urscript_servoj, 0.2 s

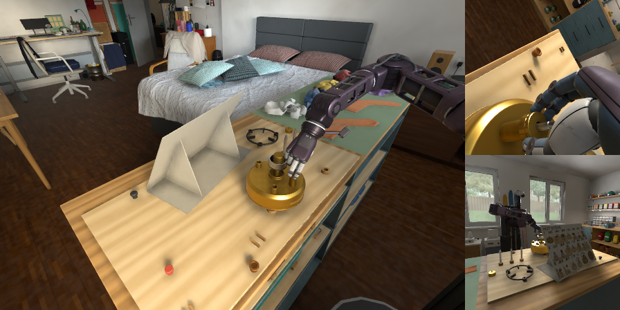R joints 112 64 -120 116 101 -39 -30, 466 -174 146, 20 -7 -98, 32 95 0, 23, tips 11 21 104, 21 57 106, 5 57 105, -8 33 50, -18 33 45. Torso joints 682. Base. Camera 518 374 573, 20 -79 -58, -97 -24 -1
servoj([1.9515, 1.1163, -2.0862, 2.0195, 1.7597, -0.6821, -0.5234])
rq_move(183)
set_thumb([0.011, 0.021, 0.104])
set_index([0.021, 0.057, 0.106])
set_middle([0.005, 0.057, 0.105])
set_ring([-0.008, 0.033, 0.050])
set_little([-0.018, 0.033, 0.045])
set_torso([0.682])
set_base([0.000, 0.000, 0.0000])

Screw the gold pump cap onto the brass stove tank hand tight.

servoj([1.9539, 1.1183, -2.0775, 2.1536, 1.2862, -0.7393, 0.1987])
rq_move(229)
set_thumb([0.014, 0.035, 0.100])
set_index([0.019, 0.048, 0.103])
set_middle([0.005, 0.051, 0.103])
set_ring([-0.008, 0.033, 0.049])
set_little([-0.017, 0.033, 0.044])
set_base([0.000, 0.000, -0.0001])
